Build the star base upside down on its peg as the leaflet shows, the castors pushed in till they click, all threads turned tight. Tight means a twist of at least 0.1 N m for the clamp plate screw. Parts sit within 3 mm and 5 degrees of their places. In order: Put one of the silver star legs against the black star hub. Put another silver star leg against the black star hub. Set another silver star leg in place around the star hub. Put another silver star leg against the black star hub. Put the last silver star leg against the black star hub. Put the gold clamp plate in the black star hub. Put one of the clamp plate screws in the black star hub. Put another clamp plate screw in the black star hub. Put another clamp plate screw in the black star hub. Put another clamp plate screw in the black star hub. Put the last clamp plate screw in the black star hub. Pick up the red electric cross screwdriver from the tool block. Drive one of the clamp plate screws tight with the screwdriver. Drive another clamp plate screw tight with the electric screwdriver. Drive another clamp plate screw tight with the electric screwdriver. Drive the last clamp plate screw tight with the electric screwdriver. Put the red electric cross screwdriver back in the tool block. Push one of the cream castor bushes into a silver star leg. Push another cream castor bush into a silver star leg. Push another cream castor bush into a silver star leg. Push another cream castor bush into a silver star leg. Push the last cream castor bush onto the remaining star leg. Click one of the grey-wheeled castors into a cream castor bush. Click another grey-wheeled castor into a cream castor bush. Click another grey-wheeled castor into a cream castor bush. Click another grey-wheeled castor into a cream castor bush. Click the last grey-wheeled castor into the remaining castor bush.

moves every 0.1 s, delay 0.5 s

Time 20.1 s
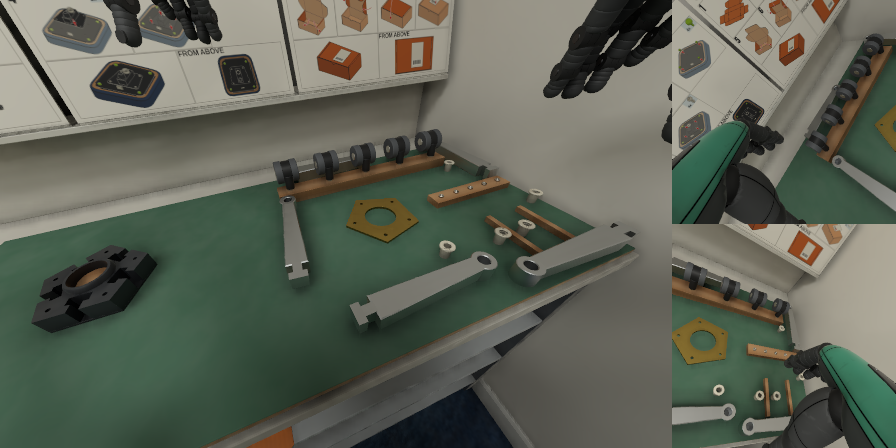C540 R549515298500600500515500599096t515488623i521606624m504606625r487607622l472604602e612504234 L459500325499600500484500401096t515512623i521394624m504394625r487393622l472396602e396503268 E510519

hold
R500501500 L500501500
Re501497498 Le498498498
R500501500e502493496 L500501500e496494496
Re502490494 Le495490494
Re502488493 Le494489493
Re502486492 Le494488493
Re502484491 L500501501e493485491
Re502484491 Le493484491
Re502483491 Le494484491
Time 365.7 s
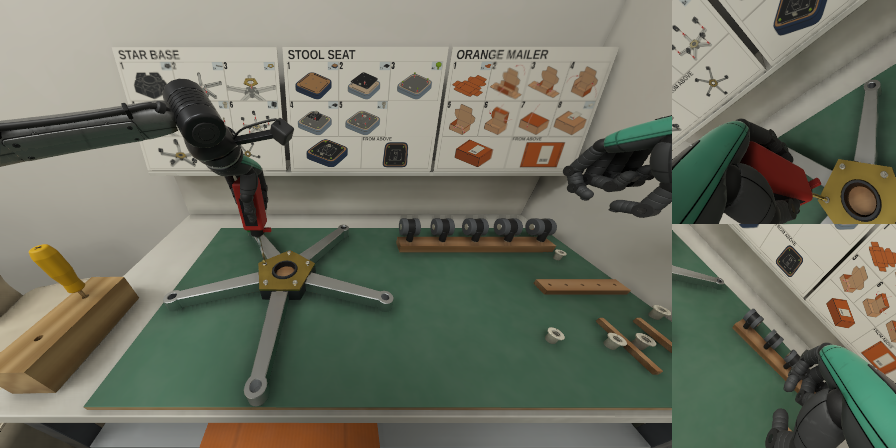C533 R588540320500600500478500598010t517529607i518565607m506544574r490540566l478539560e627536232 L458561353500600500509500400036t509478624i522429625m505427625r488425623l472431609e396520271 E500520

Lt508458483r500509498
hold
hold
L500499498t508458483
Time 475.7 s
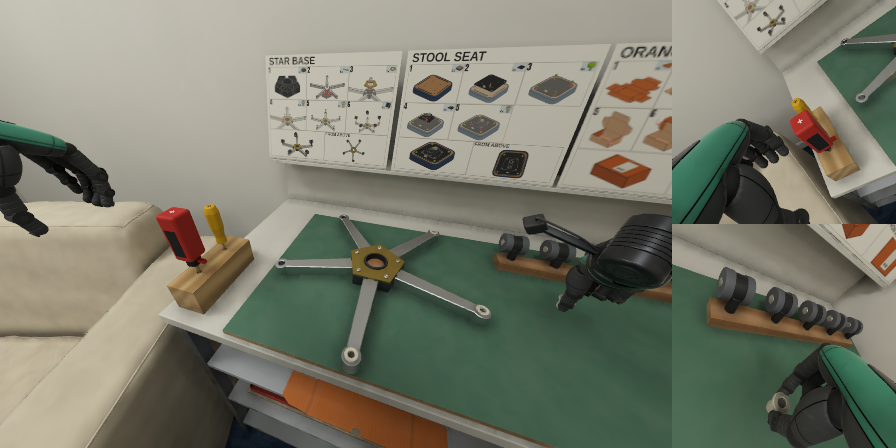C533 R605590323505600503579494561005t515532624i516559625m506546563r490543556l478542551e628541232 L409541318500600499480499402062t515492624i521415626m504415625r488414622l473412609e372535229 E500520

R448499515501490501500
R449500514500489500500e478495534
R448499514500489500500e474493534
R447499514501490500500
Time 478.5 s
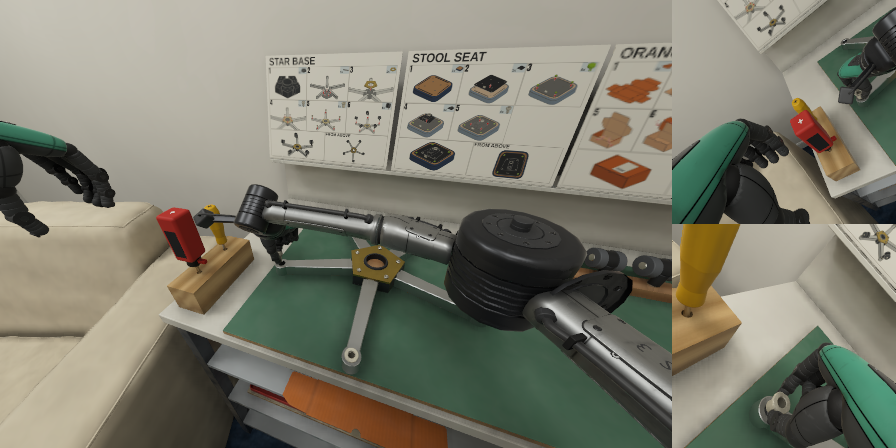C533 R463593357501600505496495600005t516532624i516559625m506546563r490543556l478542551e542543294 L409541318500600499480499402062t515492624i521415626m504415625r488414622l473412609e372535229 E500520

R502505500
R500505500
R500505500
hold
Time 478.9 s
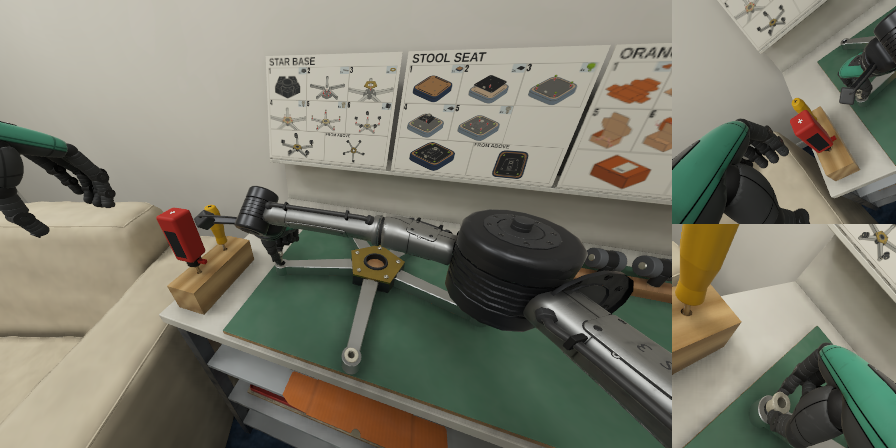C533 R463594358501600506496494600005t516532624i516559625m506546563r490543556l478542551e542543294 L409541318500600499480499402062t515492624i521415626m504415625r488414622l473412609e372536229 E500520

hold
R500501500
hold
Rt500508498i501492498
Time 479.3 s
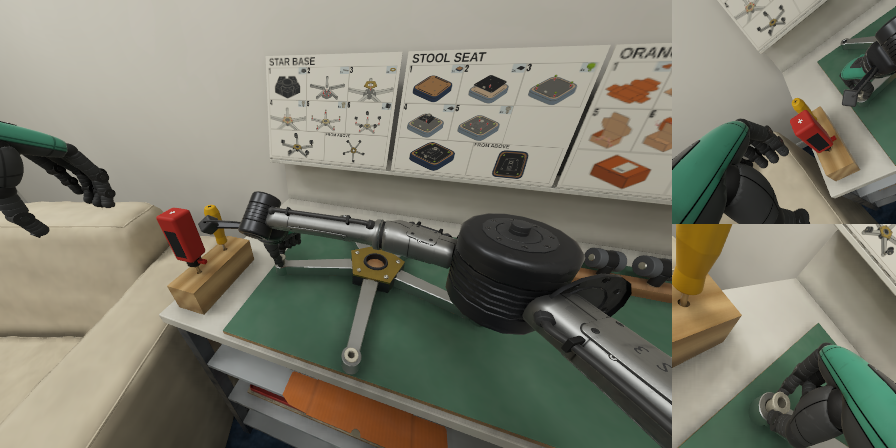C533 R464597358502600506496494600005t516532624i516559625m506546563r490543556l478542551e542544294 L409541318500600499480499402062t515492624i521415626m504415625r488414622l473412609e372536229 E500520

Rt500503499i500497499
Rt500499500i500501500
Rt500499500
Rt501498500i500502500
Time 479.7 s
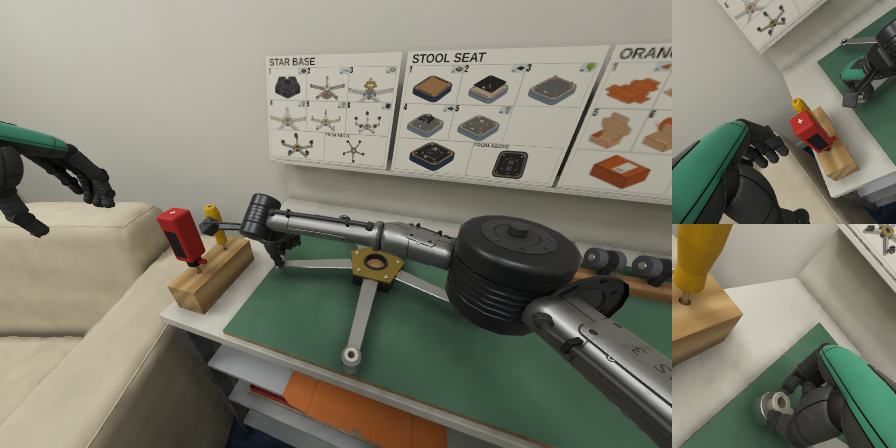C533 R464597358502600506496494600005t516532624i516559625m506546563r490543556l478542551e542545294 L409541318500600499480499402062t515492624i521415626m504415625r488414622l473412609e372536229 E500520

Rt500498500i499502500
Rt500494500i499507500m500500502r500499501l500499501
Rt500489500i500510500r500499502
Rt500488500i500509500m500499504r500498506l501498505
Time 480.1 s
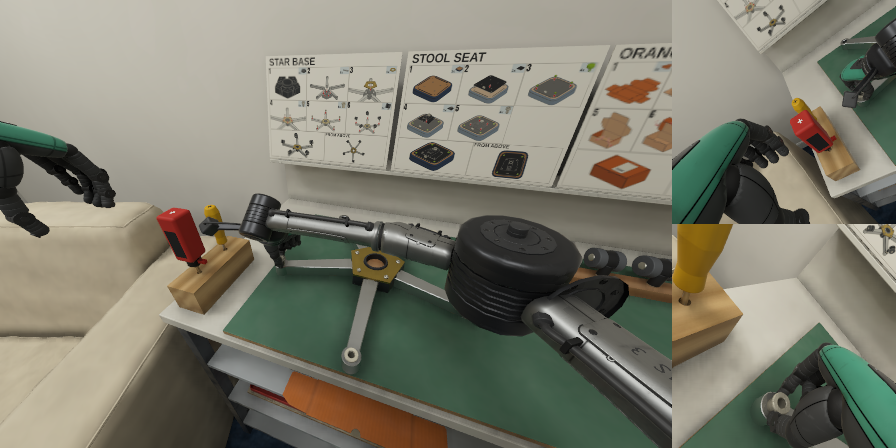C533 R464597358502600506496494600007t516530624i516559625m506546563r490543556l478542551e542545294 L409541318500600499480499402062t515492624i521415626m504415625r488414622l473412609e372536229 E500520

Rt500494500m500498507r500499504l501499504
Rt500501500m500499508r500497505l501499506
Rm500499506r500498503
R500498500m500500502r500499503l500499504
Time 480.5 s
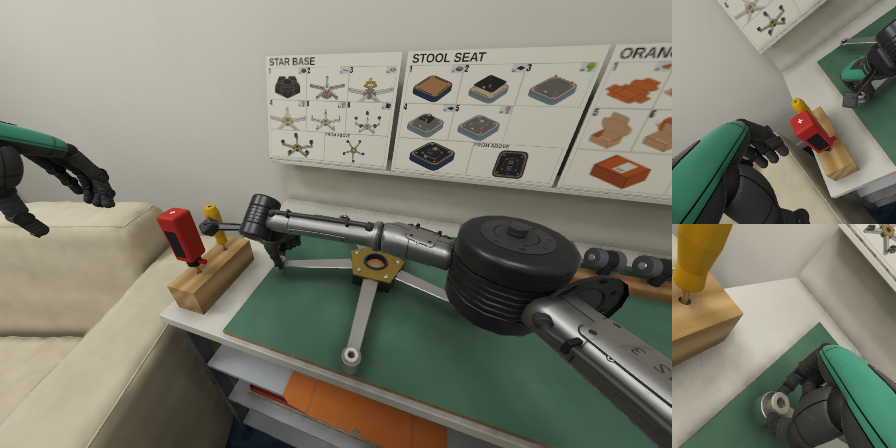C533 R464598358502600506496494600012t515527624i515564625m506545564r490542556l478541551e542545294 L409541318500600499480499402062t515492624i521415626m504415625r488414622l473412609e372536229 E500520

R500493500m500500502r500500502l500500502
R500487500l500500501
R500483500r500501501
R500482499r500501501
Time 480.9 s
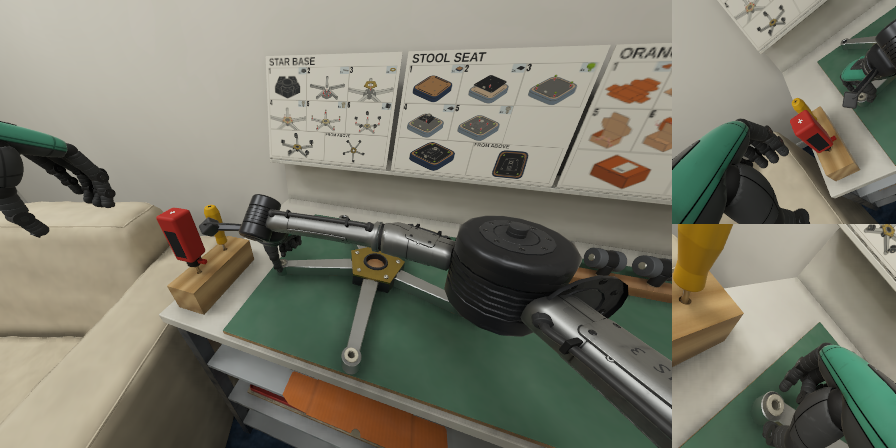C533 R464598358502600506496494600022t516520624i515572626m506544572r490540562l479540557e542545294 L409541318500600499480499402062t515492624i521415626m504415625r488414622l473412609e372536229 E500520

R501488499r500501501
hold
Rr500500501
hold
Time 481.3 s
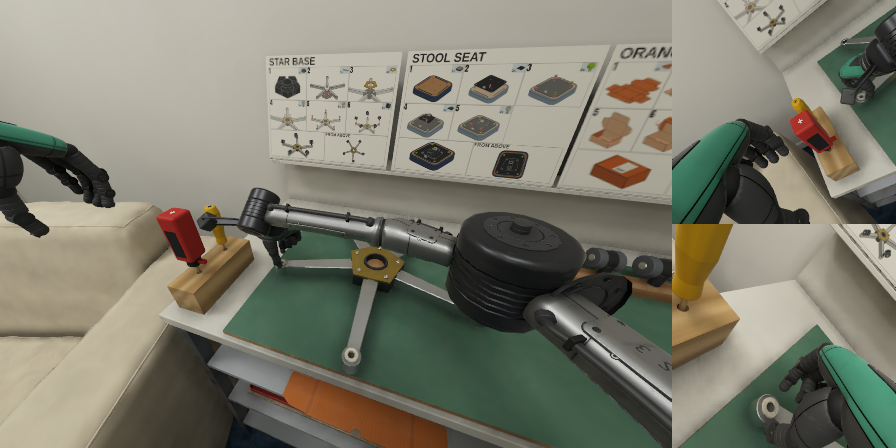C533 R464594358502600506496494600021t516522624i515572626m506543574r490539565l478539559e542544294 L409541318500600499480499402062t515492624i521415626m504415625r488414622l473412609e372536229 E500520

R502500500
R517500497
R534501494e538497504
R547501493500501501500e550496502
R553501491e554498498
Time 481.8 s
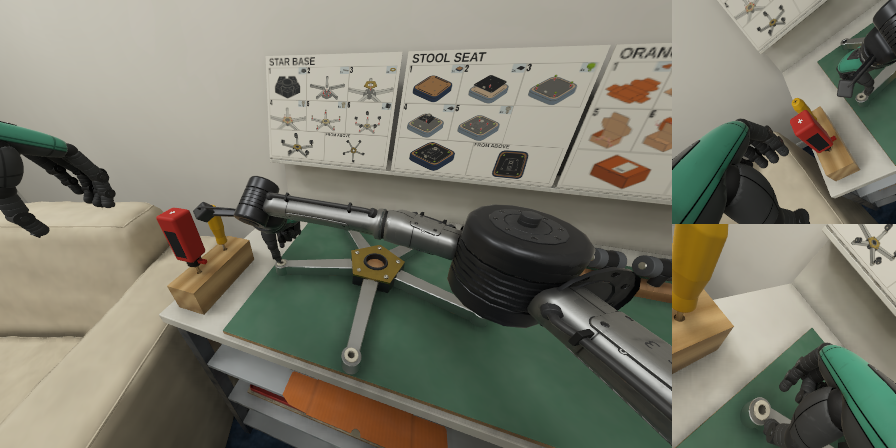C533 R464590358502600506496494600021t516522624i515572626m506544574r490540566l478539559e543542294 L409541318500600499480499402062t515492624i521415626m504415625r488414622l473412609e372536229 E500520

R555501490e555499493
R555501490e553500489
R555501491499501499500e551500485
R556502491e549500482
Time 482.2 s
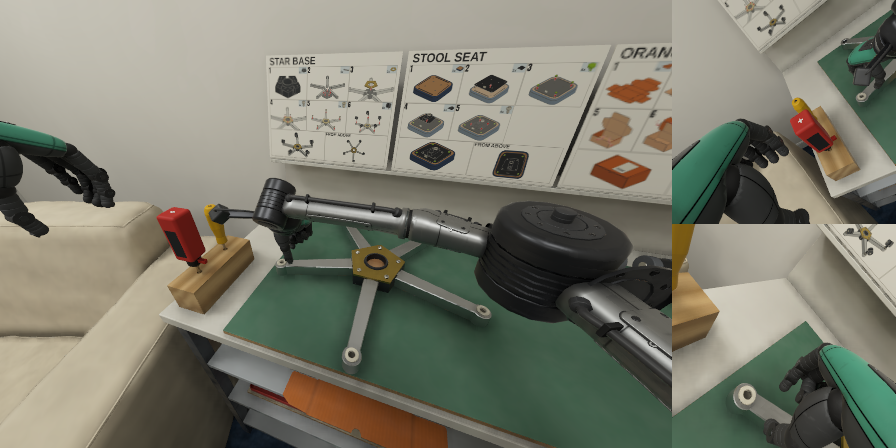C533 R474590356502600506496494600021t516522624i515572626m506544574r490540566l478539559e551541295 L409541318500600499480499402062t515492624i521415626m504415625r488414622l473412609e372535229 E500520

R556502490499501500500e548500478
R555502490e546501474
R555500490e544500470
R555501489e541500467
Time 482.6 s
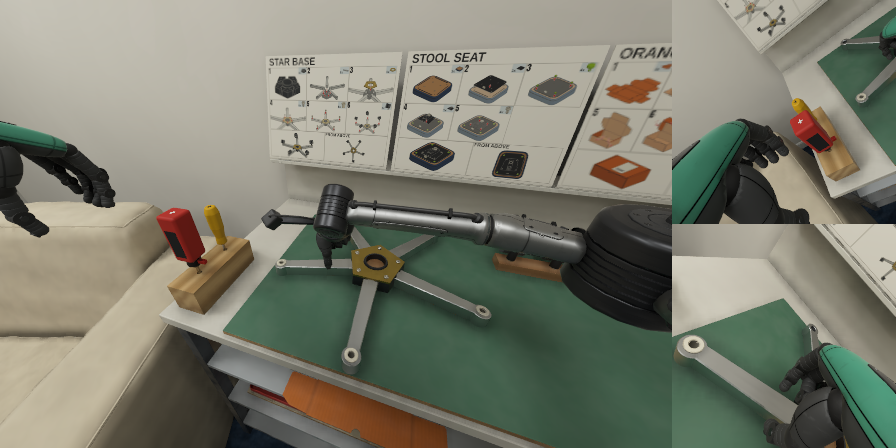C533 R497591353501600507497493600021t516522624i515572626m506544574r490540566l478539559e574541292 L409541318500600499480499402062t515492624i521415626m504415625r488414622l473412609e372536229 E500520

R554502487499501500500e537501465
R553501486e536500461
R553501484500501500500e533500458
R553501483
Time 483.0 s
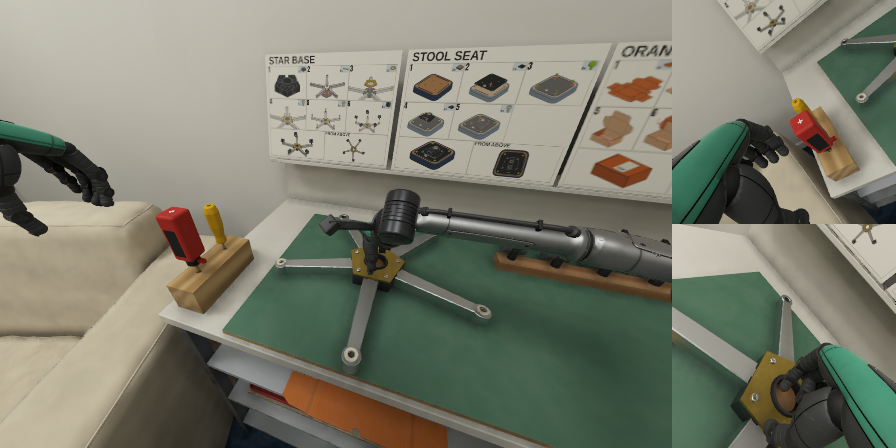C533 R521591349501600506498494600021t516522624i515572626m506544574r490540566l478539559e595541283 L409541318500600499480499402062t515492624i521415626m504415625r488414622l473412609e372536229 E500520

R552501482
R552502480499501500500
R551501478
R550501477
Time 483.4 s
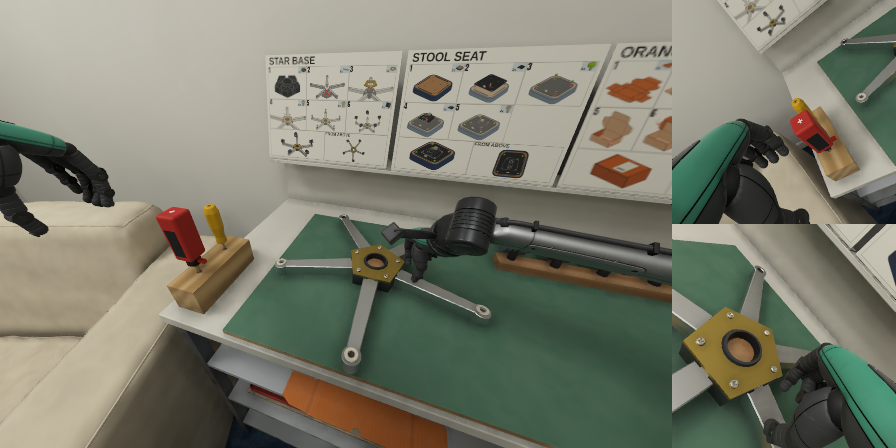C533 R544592343501600506499494600021t516522624i515572626m506544574r490540566l478539559e612541267 L409541318500600499480499402062t515492624i521415626m504415625r488414622l473412609e372535229 E500520

R549501475
R549501474500501500500
R548501473
R547501472
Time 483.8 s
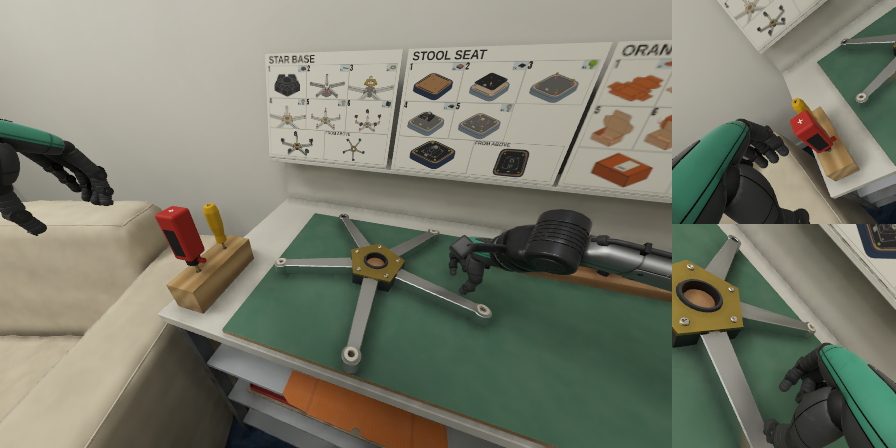C533 R567592335501600506500494600021t516522624i515572626m506544574r490540566l478539559e624541247 L409540318500600499480499402062t515492624i521415626m504415625r488414622l473412609e372535229 E500520

R546501470499501500500e495501452
R545501469
R545501468
R545503467
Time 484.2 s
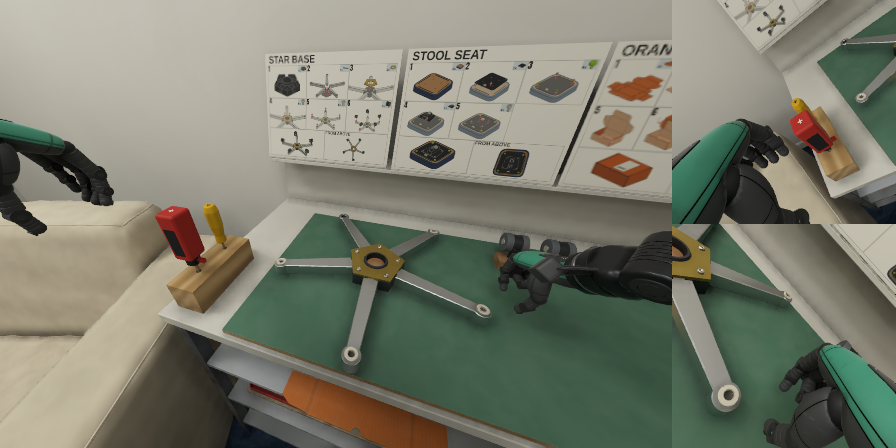C533 R588593324501600506501494600021t516522624i515572626m506544574r490540566l478539559e628541224 L409540318500600499480499402062t515492624i521415626m504415625r488414622l473412609e372535229 E500520

R544501468500501501500e486502465
R544500467e485504468
R544501467e486505474
R544501467e488505480
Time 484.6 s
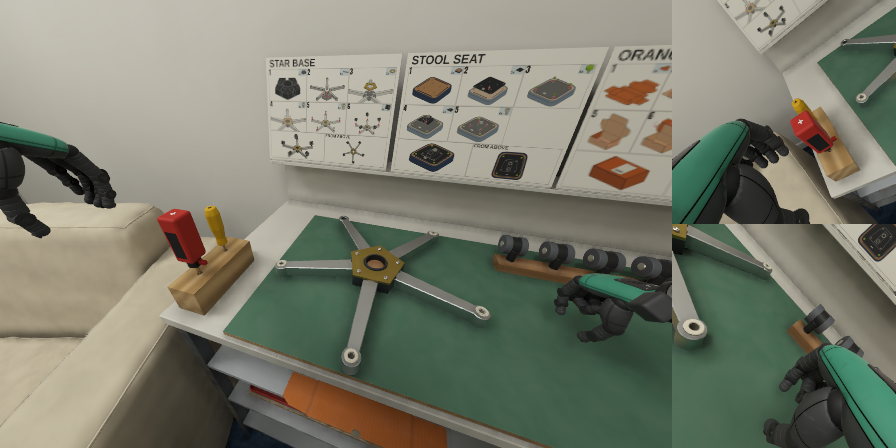C532 R608594312501600506502494600021t516522624i515572626m506544574r490540566l478539559e626543204 L409542319500600499480499402062t515492624i521415626m504415625r488414622l473412609e372536230 E500520

R544501467e489506483
R544501467499501500500e491507487
R544501467e493509491
R543501468
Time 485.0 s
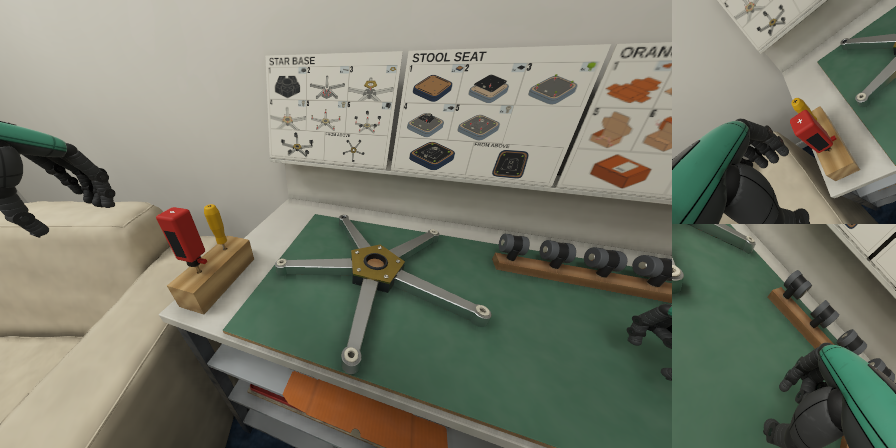C533 R628594297500600506503494600021t516522624i515572626m506544574r490540566l478539559e620542188 L409541318500600499480499402062t515492624i521415626m504415625r488414622l473412609e372535229 E500520

R538501472
R531500477500501500500
R517500487
hold
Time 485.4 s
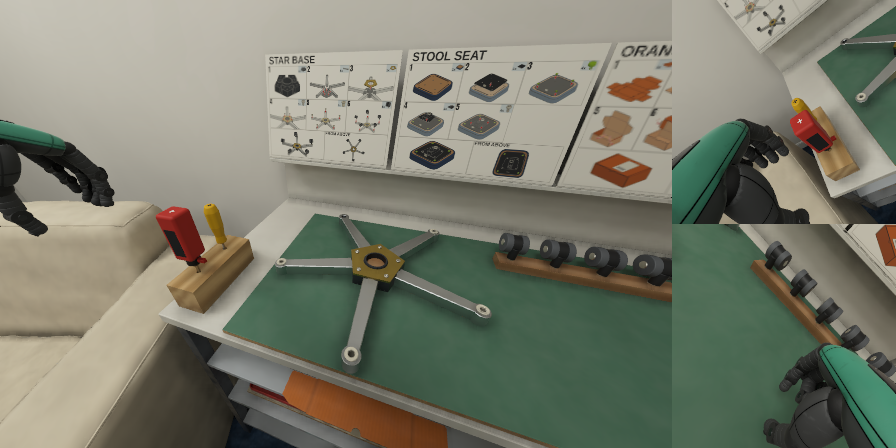C533 R647595283500600506504494600021t516522624i515572626m506544574r490540566l478539559e615545180 L409541318500600499480499402062t515492624i521415626m504415625r488414622l473412609e372536229 E500520

R500500500
hold
R500501500
R501508501
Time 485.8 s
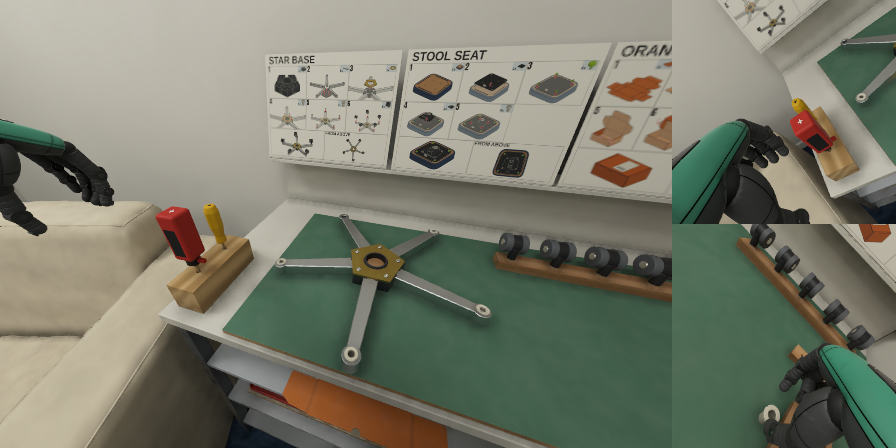C533 R662595272500600506505494600021t516522624i515572626m506544574r490540566l478539559e614548178 L409541318500600499480499402062t515492624i521415626m504415625r488414622l473412609e372535229 E500520

R501516501
R501518501
R500515500
R500508500
hold
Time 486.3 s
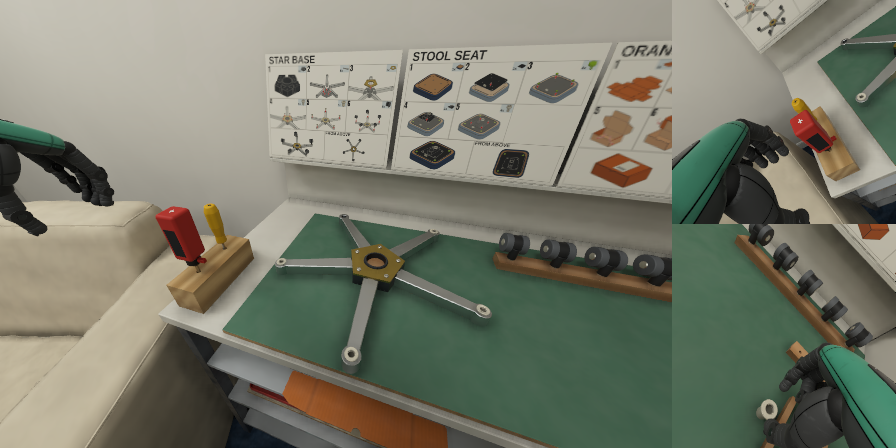C533 R663595272500600506505494600021t516522624i515572626m506544574r490540566l478539559e614548178 L409541318500600499480499402062t515492624i521415626m504415625r488414622l473412609e372535229 E500520

R499500500
hold
Rt500502500i500497500
Rt500504500i500495500
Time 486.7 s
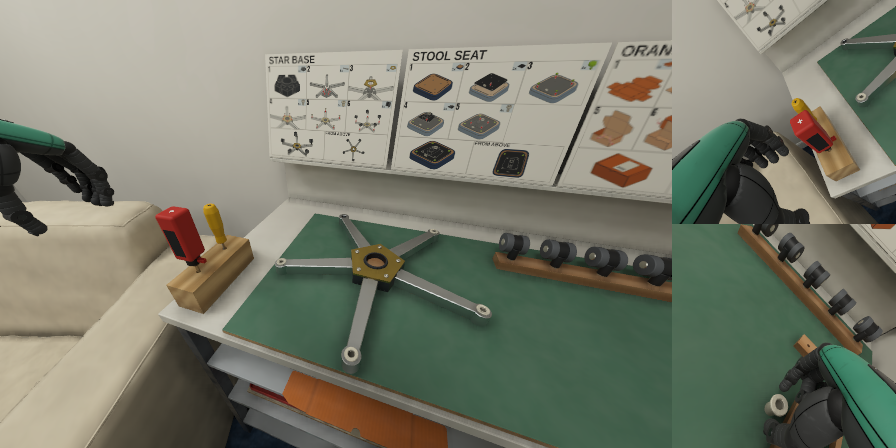C533 R663602272500600506505494600021t516522624i515572626m506544574r490540566l478539559e614549179 L409541318500600499480499402062t515492624i521415626m504415625r488414622l473412609e372535229 E500520

Rt499504500
Rt499504500i499495500
Rt500504500i500495500
Rt500504500i500494500
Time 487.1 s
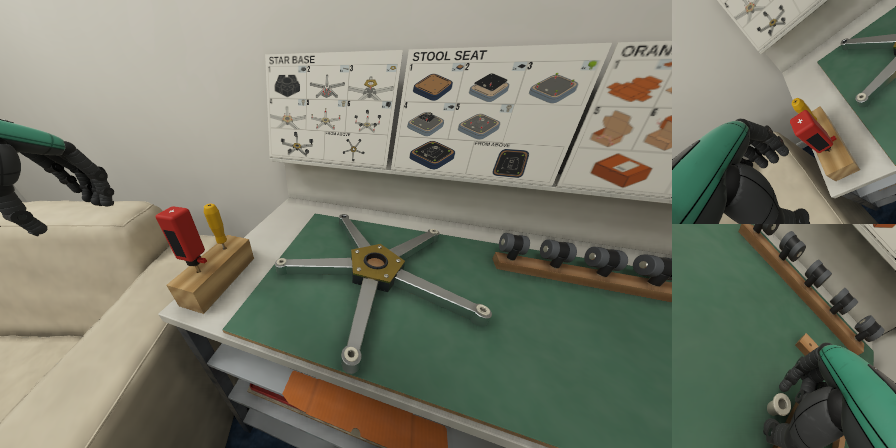C533 R663603272500600506505494600021t516522624i515572626m506544574r490540566l478539559e614549179 L409541318500600499480499402062t515492624i521415626m504415625r488414622l473412609e372535229 E500520

Rt500504500i501494500
Rt500504500i501494500
Rt500504500i501494500
Rt500499500i500497500
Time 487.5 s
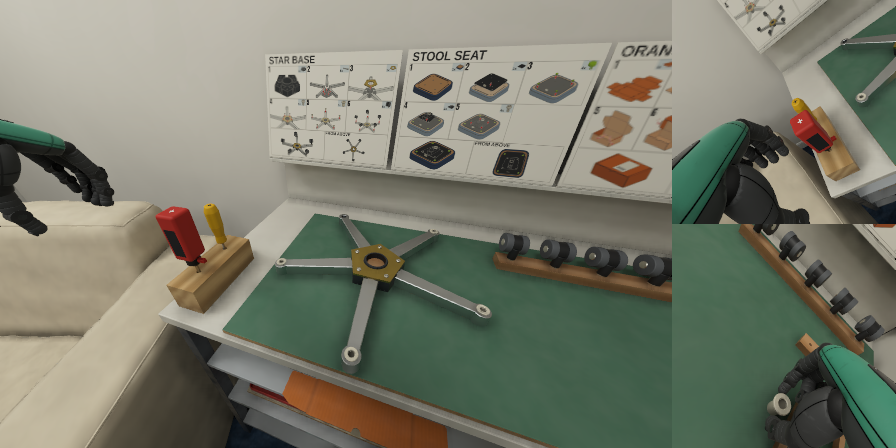C533 R663603272500600506505494600014t515526624i515567626m506544574r490540566l478539559e614549179 L409541318500600499480499402062t515492624i521415626m504415625r488414622l473412609e372535229 E500520

Rt500504499i500494498m500500499r500500499
Rt500509497i501491496m500500497r500500497l501500498
R500499500t501513496i502489495
R500494500i502491496m500500497r500500497l501500497
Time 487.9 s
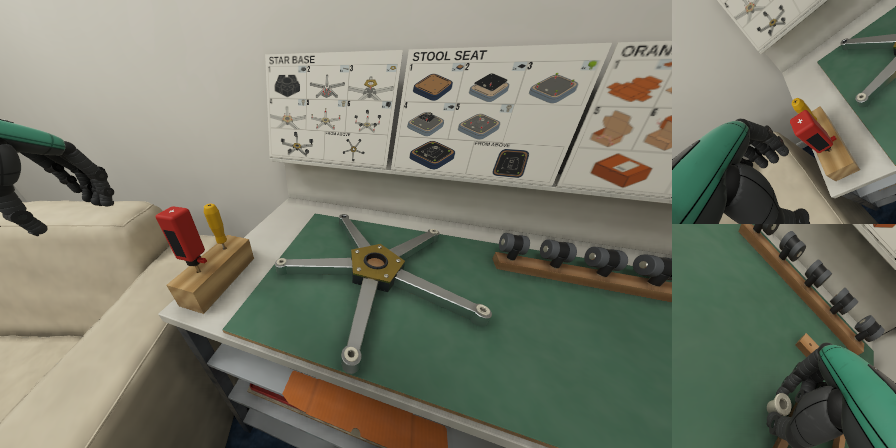C533 R663603272500600506505494600007t515530624i516560626m506544574r490540566l478539559e614549179 L409541318500600499480499402062t515492624i521415626m504415625r488414622l473412609e372535229 E500520

R500488500i502490497m500500497r500500497
R500482500m500500497r500500497l500500498
R500480500t501509498i501491497m500500497r500500497l500500498
R500487500t501505499i500494498m500500497r500500497l500500498
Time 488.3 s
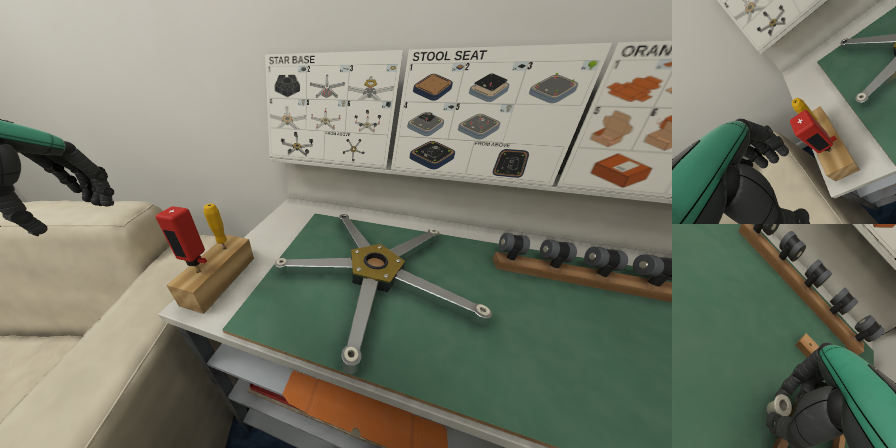C533 R663603272500600506505494600006t515530624i516558625m506544573r490540565l479539559e614549179 L409541318500600499480499402062t515492624i521415626m504415625r488414622l473412609e372535229 E500520

R500495500t501504500i500495499m500500497r500501498l500501498
Rt501505499
Rr499502500
B500500501
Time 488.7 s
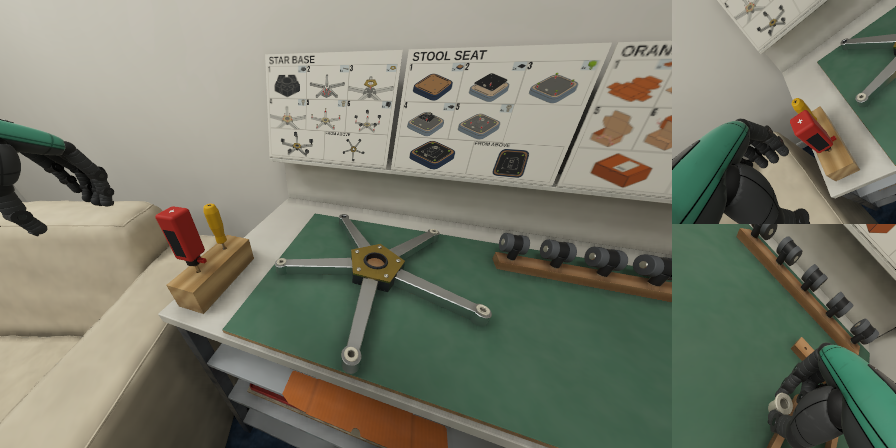C533 R663598272500600506505494600004t515532624i517558625m506544570r490540561l479539556e614548178 L409541318500600499480499402062t515492624i521415626m504415625r488414622l473412609e372535229 E500520

B501501510
Ri501494498 B502504525
B503506542
Rt500506498r500500499 B503508555
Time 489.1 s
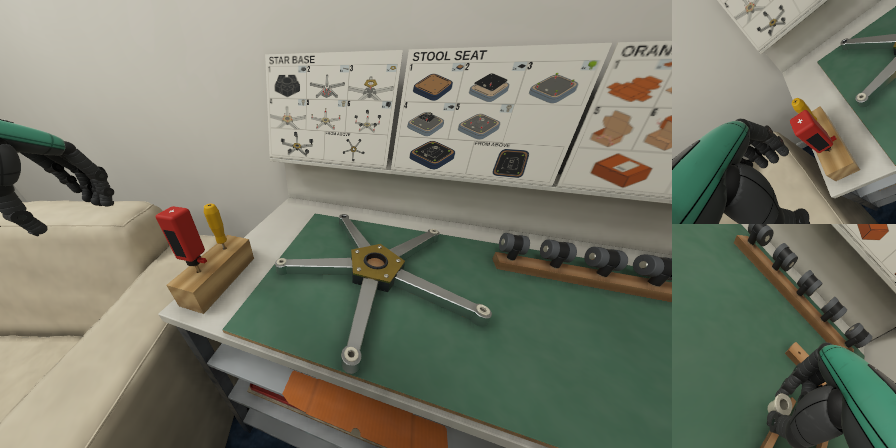C533 R663595272500600506505494600005t515531624i516558626m506544566r490540559l479540553e614547178 L409541318500600499480499402062t515492624i521415626m504415625r488414622l473412609e372535229 E500520

R499499500t500507498 B504509562
Ri501494498 B504510563
Rm500500499r500501499 B503509559
Rl500501499 B503507548
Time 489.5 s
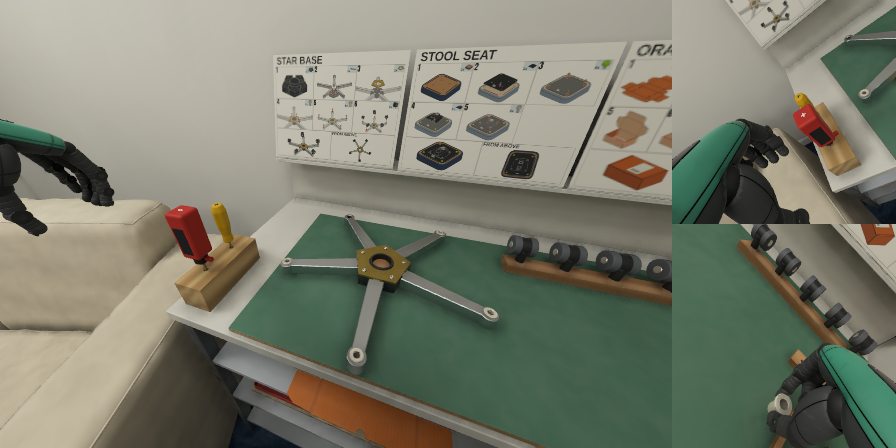C533 R663595272500600506505494600005t515531624i516558626m506544566r490542559l478541553e613547179 L409540318500600499480499402062t515492624i521415626m504415625r488414622l473412609e371535230 E500520

B502504533
B501502516
hold
hold
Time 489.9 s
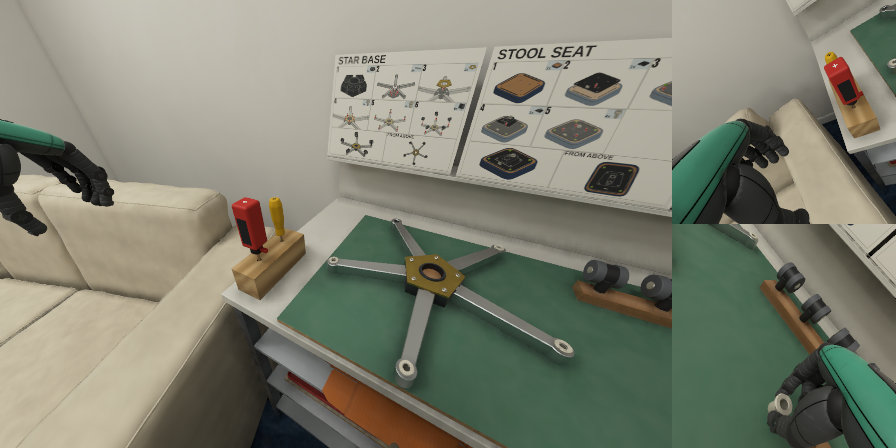C533 R663595272500600506505494600005t515531624i516558626m506544566r490541559l478541553e614547178 L409541318500600499480499402062t515492624i521415626m504415625r488414622l473412609e372535229 E500520

hold
hold
R493492509
R487485520500501500500
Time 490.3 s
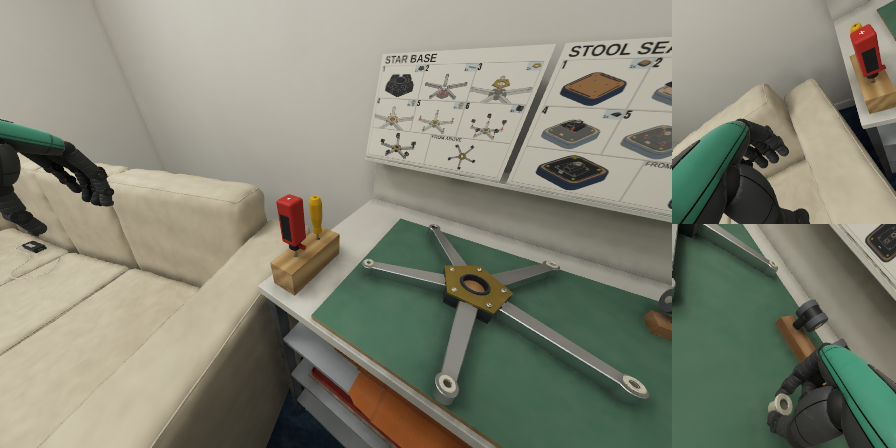C533 R663595272500600506505494600005t515531624i516558625m507544565r490542558l478541552e614547178 L409541318500600499480499402062t515492624i521415626m504415625r488414622l473412609e372535229 E500520

R479488531500502500500
R473495539500502499500
R471498543500502499500
R471499543500502500500
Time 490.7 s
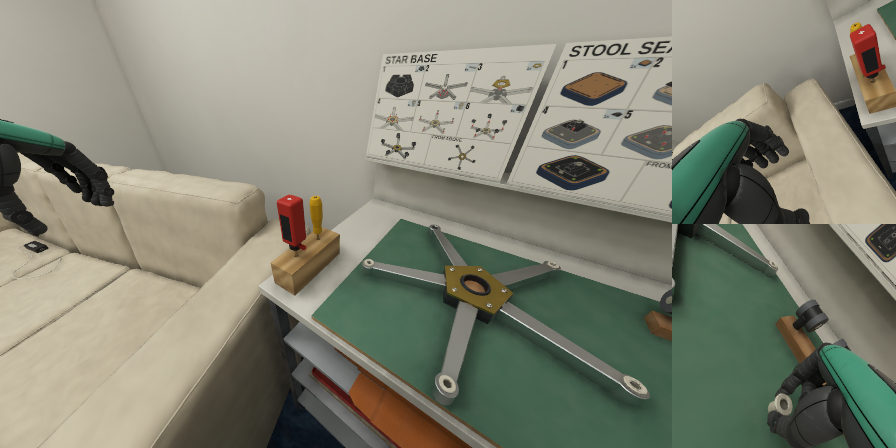C533 R663595272500600506505494600005t515531624i516558625m507544565r490542558l478542552e614547178 L409541318500600499480499402062t515492624i521415626m504415625r488414622l473412609e372535229 E500520

R471500542500502500500e513496525
R470500542501502499500e512498526
R470499543501502499500e512498529
R471499543500503499500e512498534
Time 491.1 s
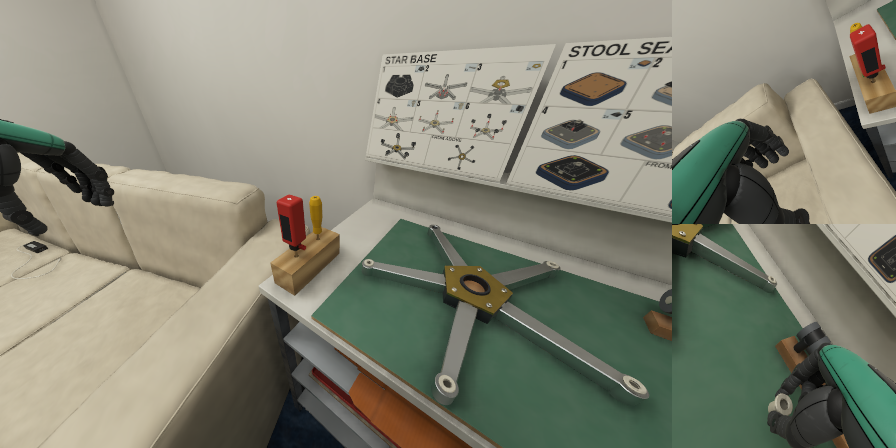C533 R654591285500600506507494600005t515531624i516558625m507544565r490542558l478542552e617543183 L409541318500600499480499402062t515492624i521415626m504415625r488414622l473412609e372535229 E500520

R471500542t502507498e511499538
R471500542501502500500t502509498i501493498m500501499r500500499e509502539
R471499543501503500500i501491497m500501498l500500499
R471500542t501511498i502490497
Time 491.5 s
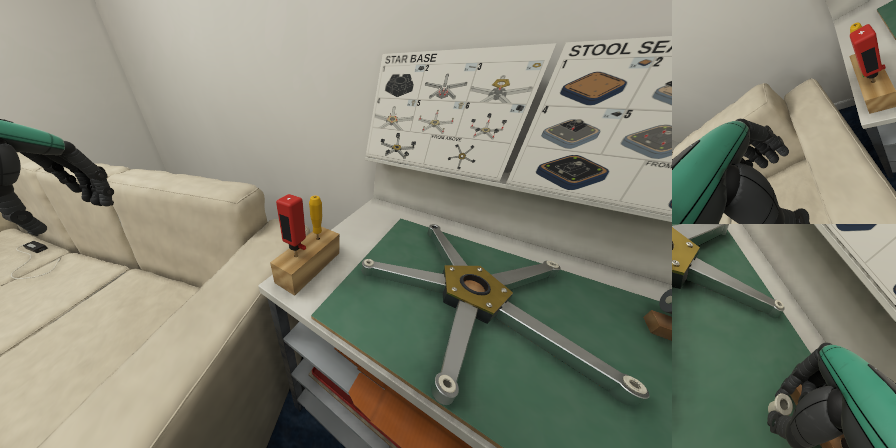C533 R641590303501600506510494599005t515531624i516558625m507544565r490542558l478542552e623541193 L409540318500600499480499402062t515492624i521415626m504415625r488414622l473412609e372535229 E500520

R470501542500502499500t501511497i502489496r500501499
R471499543501502499500m500500499
R471499542501502499500
R471500542501503499500
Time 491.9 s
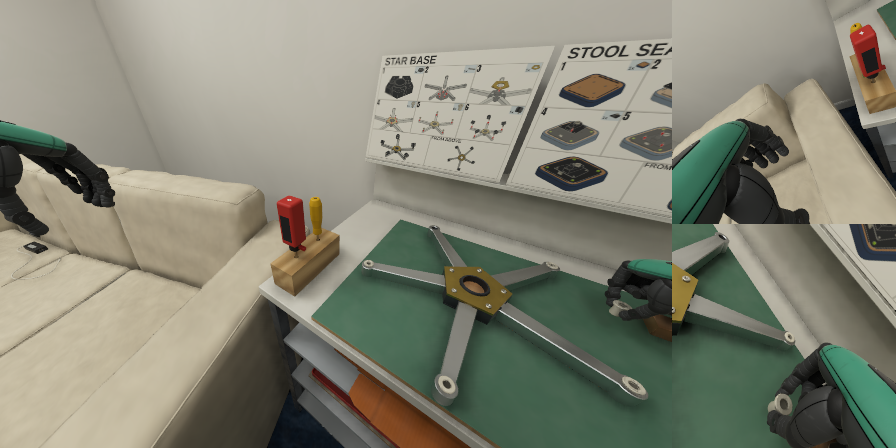C533 R629591322502600506513494599005t516531624i516558625m507544565r490542558l478542552e627541210 L409541318500600499480499402062t515492624i521415626m504415625r488414622l473412609e372536229 E500520

R471500542
R471499542501502499500
R471499542500502499500
R471500543500502499500
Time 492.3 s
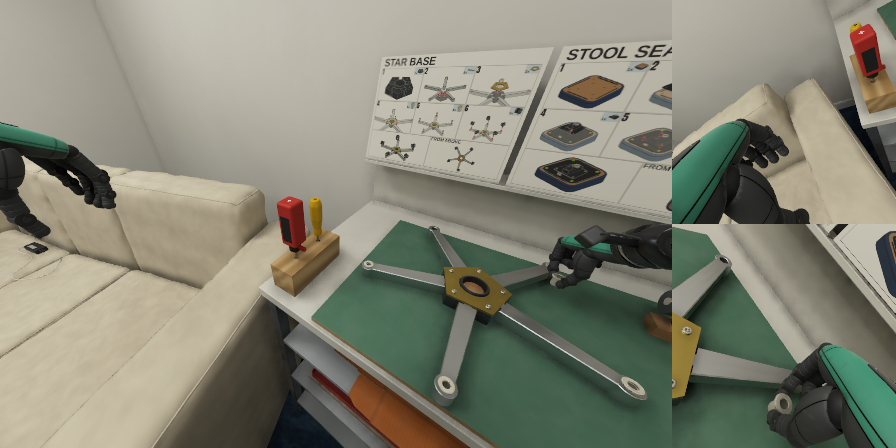C533 R616591340502600505516494598005t516532624i516558625m507545563r490543557l478542551e628541230 L409542318500600499480499402062t515492624i521415626m504415625r488414622l473412609e372536229 E500520

R471500542501503499500
R471499542
R471499542501502499500
R472500542501502499500
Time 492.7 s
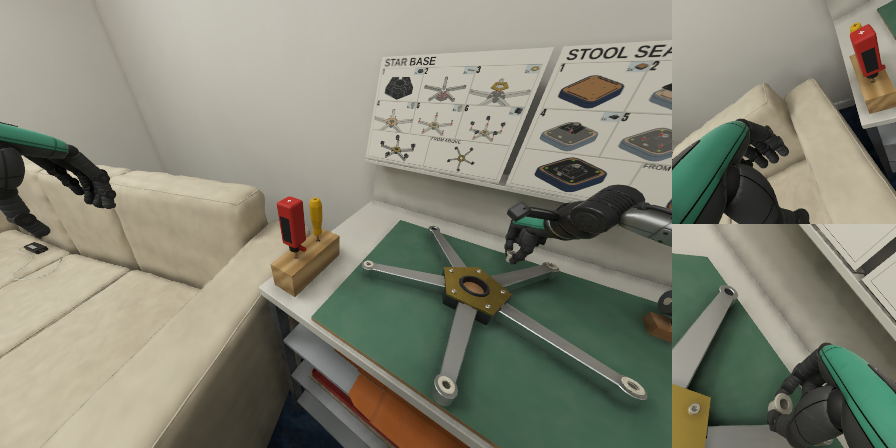C533 R603591359503600506520494598005t516532624i516558625m507545563r490543556l478542551e623542250 L409541318500600499480499402062t515492624i521415626m504415625r488414622l473412609e372536229 E500520

R473501539501502499500
R476502535501502499500
R482505528501502499500
R488508520
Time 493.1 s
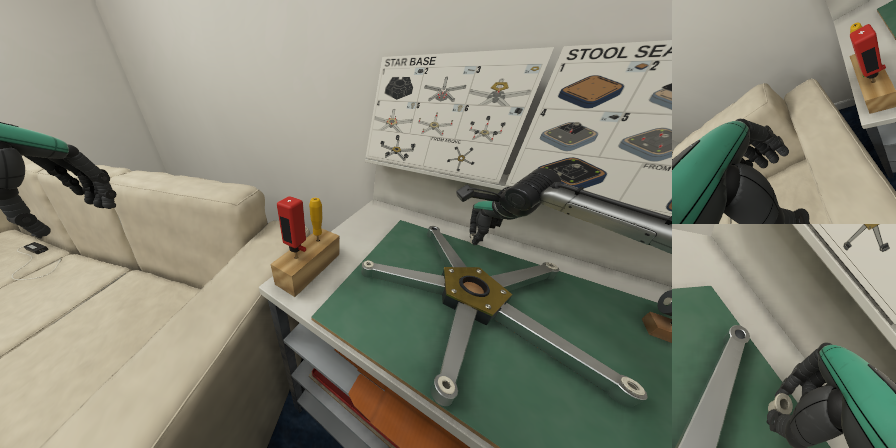C533 R590591377504600505523494597005t516532624i516558625m507545563r490543556l478542551e611544269 L409541318500600499480499402062t515492624i521415626m504415625r488414622l473412609e372536229 E500520

R494506510
R499502503
Rt500509497i501491497r500500499
Rt499506499i500495499
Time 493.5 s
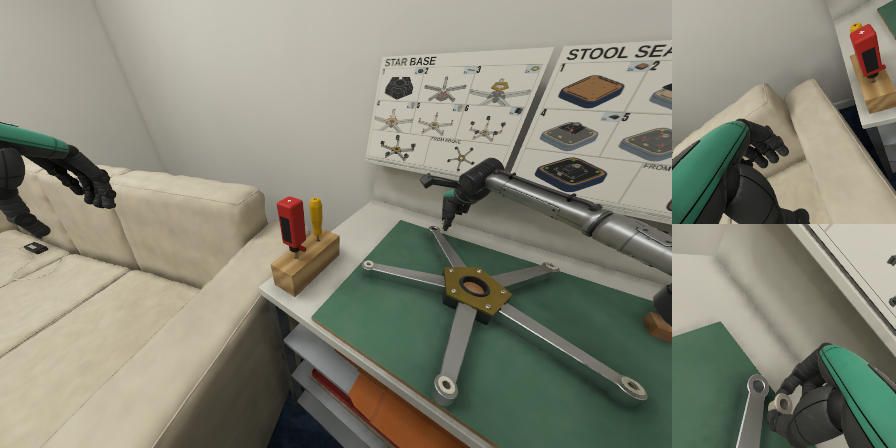C533 R578592394505600505526494596005t516532624i516558625m507545563r490543556l478542551e592545285 L409541318500600499480499402062t515492624i521415626m504415625r488414622l473412609e372536229 E500520

R501500500t499505499i500496499m500499502r500499501l501500501
R502502501500500501500t500505499m500499503r500499502
R504504501r500499503l501499502
R504505501500500501500m500500502
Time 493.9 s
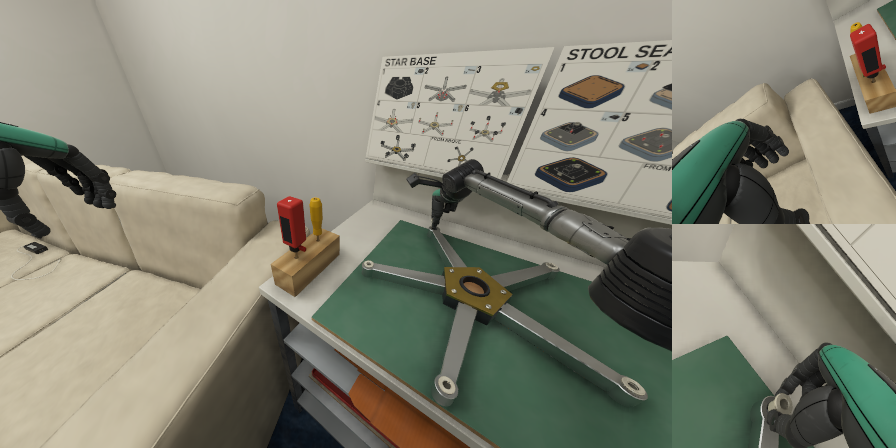C533 R574594399506600506527493596005t516532624i516558625m507545563r490543556l478542551e583546289 L409541318500600499480499402062t515492624i521415626m504415625r488414622l473412609e372536229 E500520

R504505501
R502504500i501494498
R501504500
hold
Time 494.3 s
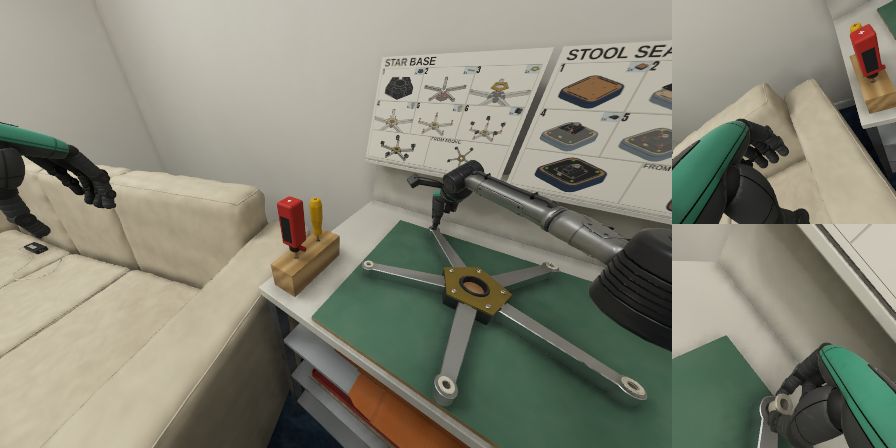C533 R575594400505600506527493596005t515531624i516559626m507544564r490542557l478541552e583546289 L409541318500600499480499402062t515492624i521415626m504415625r488414622l473412609e372536229 E500520

Rt501507498r500500499
R501501500t501508498i501493498m500500499l500501499
Rt501509498i501492498m500500498r500501498
Rt501507498i501493498
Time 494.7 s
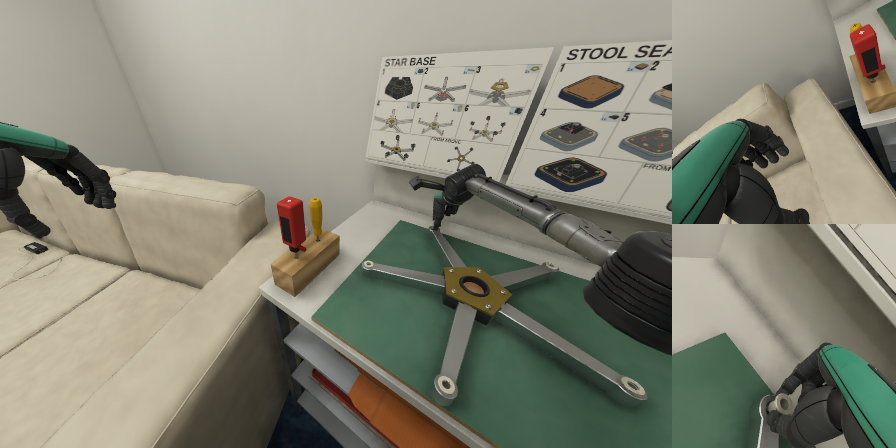C533 R576596400504600506527493596005t515531624i516558626m507544566r490542559l479540553e582547289 L409541318500600499480499402062t515492624i521415626m504415625r488414622l473412609e372536229 E500520

Rt500502499i500498499m500500501r499500500l500499500
Rt500499500i500501500r500499501l500499501
Rt500498500i500502500
Rt500498500i500502500
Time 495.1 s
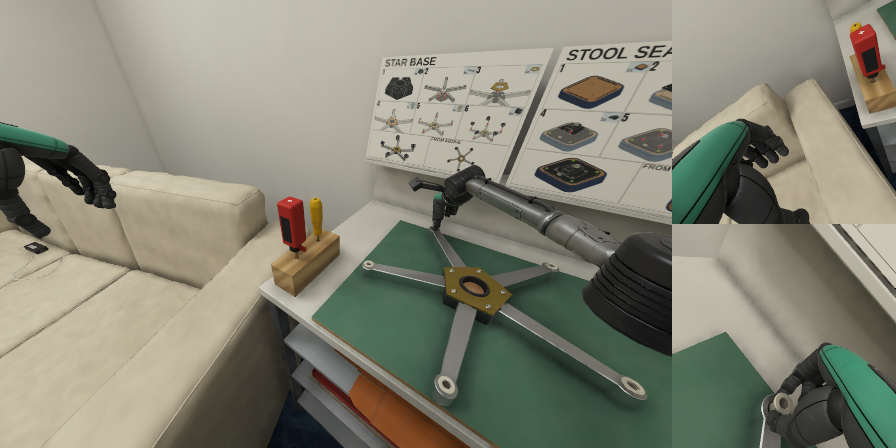C533 R576597400504600506527493596004t515532624i516558625m507544566r490542558l479541553e582547290 L409542318500600499480499402062t515492624i521415626m504415625r488414622l473412609e372536229 E500520

Rt500497500i500502500
Rt499493500i499507500m500500501r500500501l501500501
Rt499488501i499511500m500500502r500500503l501499503
Rt499487501r500500504l501499504
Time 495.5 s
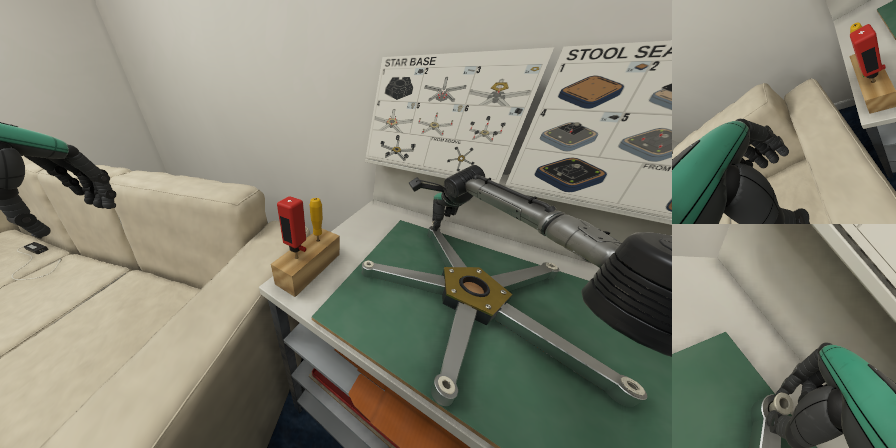C533 R576597400504600506527493596006t516531624i516559626m507544566r490542558l478540553e582547289 L409542318500600499480499402062t515492624i521415626m504415625r488414622l473412609e372536229 E500520

Rt499488501m500500502r500500504l500499504
Rt499490500m500500502l500500503
Rr500500502l500500502
R500500500m499500502r500500502
